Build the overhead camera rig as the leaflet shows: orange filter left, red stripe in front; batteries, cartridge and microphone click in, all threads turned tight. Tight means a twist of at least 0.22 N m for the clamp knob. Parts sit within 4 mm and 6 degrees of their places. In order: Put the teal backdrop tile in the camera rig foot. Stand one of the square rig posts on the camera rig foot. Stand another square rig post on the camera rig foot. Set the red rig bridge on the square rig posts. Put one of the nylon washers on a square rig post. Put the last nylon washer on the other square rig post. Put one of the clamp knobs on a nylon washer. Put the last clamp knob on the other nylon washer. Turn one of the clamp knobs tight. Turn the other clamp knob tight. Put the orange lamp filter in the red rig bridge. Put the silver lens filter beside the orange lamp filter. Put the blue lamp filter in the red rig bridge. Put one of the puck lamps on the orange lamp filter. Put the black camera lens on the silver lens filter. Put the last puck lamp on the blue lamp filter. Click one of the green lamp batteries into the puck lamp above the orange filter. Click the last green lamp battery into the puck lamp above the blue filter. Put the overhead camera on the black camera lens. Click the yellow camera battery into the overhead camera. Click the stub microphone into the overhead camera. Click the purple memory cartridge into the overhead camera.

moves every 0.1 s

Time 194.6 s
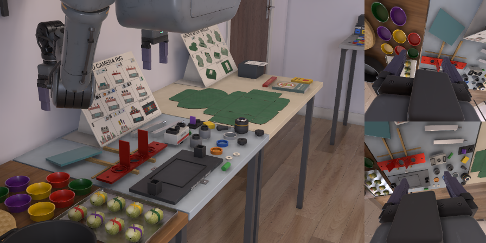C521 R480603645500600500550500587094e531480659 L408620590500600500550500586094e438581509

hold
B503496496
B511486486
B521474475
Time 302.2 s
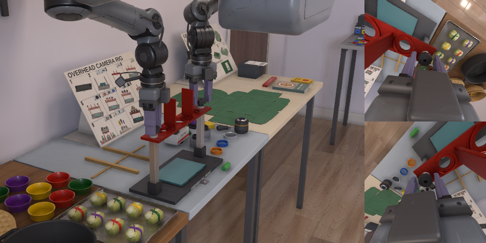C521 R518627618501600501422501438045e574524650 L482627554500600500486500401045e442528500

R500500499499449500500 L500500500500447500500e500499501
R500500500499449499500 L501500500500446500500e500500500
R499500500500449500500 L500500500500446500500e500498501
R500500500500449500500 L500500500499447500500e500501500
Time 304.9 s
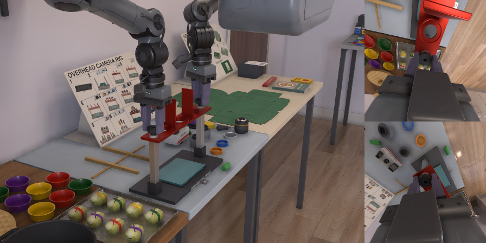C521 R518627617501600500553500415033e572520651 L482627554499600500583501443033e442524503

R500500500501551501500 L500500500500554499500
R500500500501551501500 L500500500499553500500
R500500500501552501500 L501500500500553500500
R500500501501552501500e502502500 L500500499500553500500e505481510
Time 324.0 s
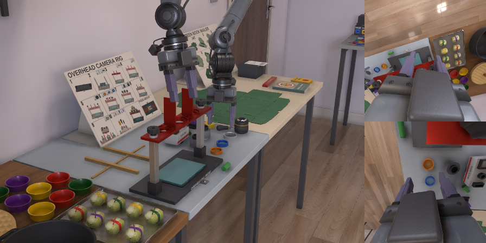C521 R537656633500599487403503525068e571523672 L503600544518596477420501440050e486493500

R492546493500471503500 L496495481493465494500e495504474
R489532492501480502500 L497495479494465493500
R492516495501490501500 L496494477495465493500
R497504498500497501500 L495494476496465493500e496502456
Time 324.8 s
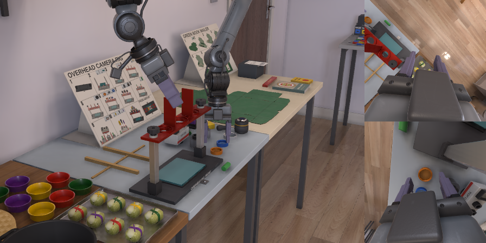C521 R533668630500599487400500500068e562533663 L498595522552585508517500401050e484497460

L492491469501465492500
L490491467502465493500
L489491464503464494500
L488490462504464495500
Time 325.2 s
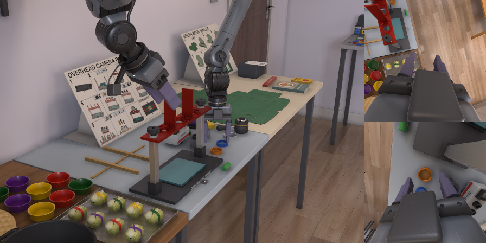C521 R533668630500599487400500500068e562533663 L493590507547579539566498425050e497500429

L487489460504465496500
L486489457504464497500
L485489454504464498500
L485488450503464498500
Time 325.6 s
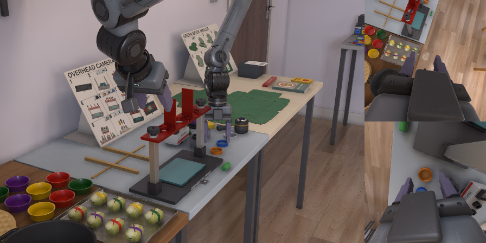C521 R533668630500599487400500500068e562533663 L487586491525575561593498464050e522499404

L484487447502464499500
L483487443500465500500
L485488440497466500500
L486489440493469500500
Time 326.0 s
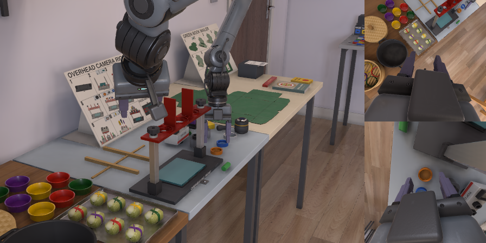C521 R533668630500599487400500500068e562533663 L479580462486576563597498524050e548492393

L490492450491477499500
L494495464491485499500
L497497482494493499500
L500499494
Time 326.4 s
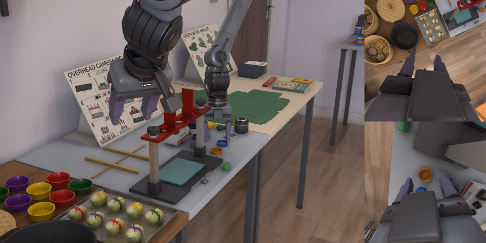C521 R533668630500599487400500500068e562533663 L476577449476583551591500542050e558488391

hold
hold
R500509500
R500518500
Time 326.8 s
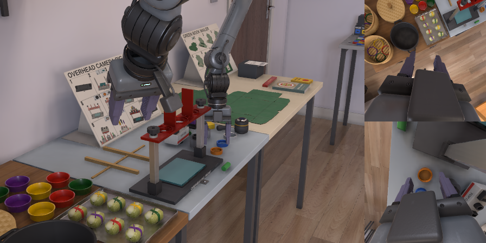C521 R533670631500599488400500500068e561534662 L476577449476583551591500542050e558488391

R500520500
R499516500
R500509500
R500503500
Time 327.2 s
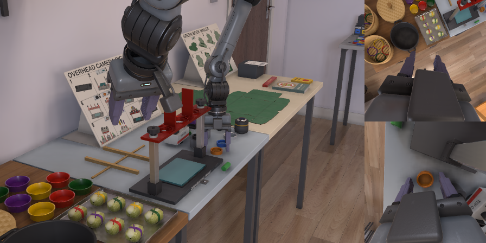C521 R533677630500599487400500500068e560539658 L476577449476583551591500542050e558488391

hold
R500500500500500500470
hold
hold
hold
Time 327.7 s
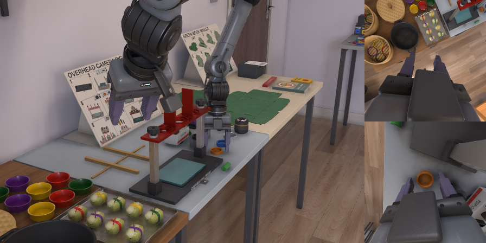C521 R533677631500599487400500500059e560539658 L476577449476583551591500542050e558488391

hold
hold
hold
hold
R500500500500500500495
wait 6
R500487501501500500500
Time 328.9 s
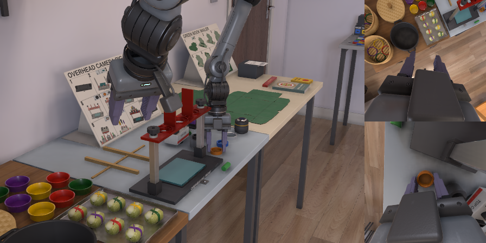C521 R533677630500599487400500500043e560539658 L476577449476583551591500542050e558488391

R502473502502501499500
R510460507504503496500
R519451508506505494500
R520444505506505493500e511465523
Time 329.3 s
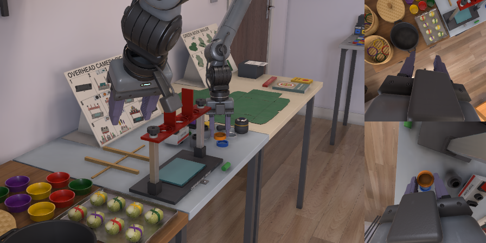C521 R538660632504600493400504505043e565528667 L476577449476583551591500542050e558488391

R516439499505503492500e507466519 Le501503500
R507438490504499493500e503472513
R499440481501495494500e494478506 L500500500
R490443472499492495500
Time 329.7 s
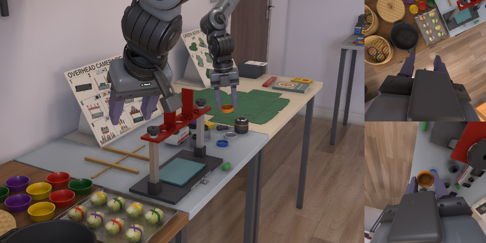C521 R541633628513599498401513504043e566515674 L476577449476583551591500542050e558488391

R483448466498489496500
R477453461496485496500
R473458458494483497500
R469462455494481497500e452484478
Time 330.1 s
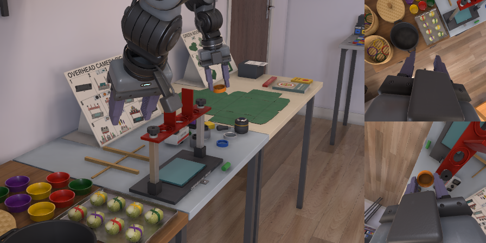C521 R531611612518598496403517483043e554511670 L476577449476583551591500542050e558488391

R468467454494479497500e444475470
R464471453493477498500e445471464
R463475453492474498500e449473458
R462480452492472497500e451473450
